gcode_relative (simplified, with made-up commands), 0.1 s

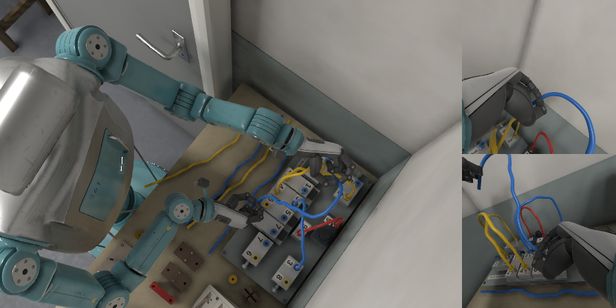R 502 58 131, 53 70 -48, 79 -61 0, 0, tips 18 42 105, 19 58 108, 6 45 63. L 678 102 329, 57 -69 -44, -80 -58 -13, 0, tips 17 -40 106, 19 -56 108, 7 -45 63. Base. Camera 496 -159 1406, -7 25 -97, 97 24 -1

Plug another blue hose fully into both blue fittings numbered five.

M100 (base) 16.4 -1.8 -1.3
